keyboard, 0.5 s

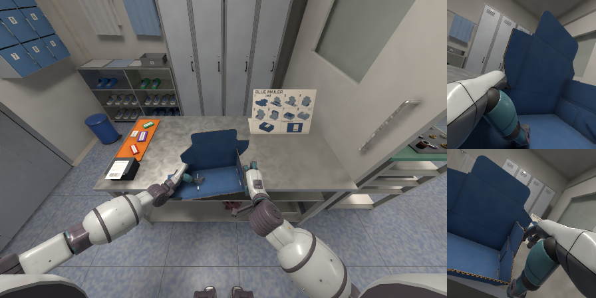R 119 630 374, -2 85 53, 7 -53 85, 97, tips 21 -3 153, 45 110 156, 6 118 154. L -120 696 469, 85 45 28, 8 41 -91, 62, tips 19 -17 149, 32 -99 155, 6 -100 154. Base. Head 0 48. Camera 1531, 0 74 67, 100 0 0

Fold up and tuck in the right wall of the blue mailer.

R> z3 index -10 6 0 L> z8 thumb 2 1 0 index -1 -1 -1
